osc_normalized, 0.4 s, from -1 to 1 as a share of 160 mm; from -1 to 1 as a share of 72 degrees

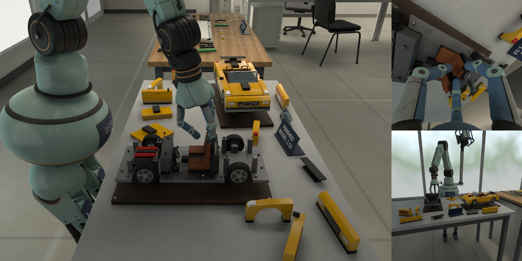R 398 -217 133, 23 -1 -97, 97 0 23, 32, tips 0 -19 146, 23 13 146, -23 13 146. Base. Camera 390 -942 550, -2 87 -49, 100 2 0

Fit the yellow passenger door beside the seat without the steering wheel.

[0.000, 0.019, 0.127, 0.000, 0.000, 0.000, 0.60, 0.000, -0.011, 0.005, -0.034, -0.025, 0.004, 0.027, -0.020, -0.002, 0.000, 0.000, 0.000]
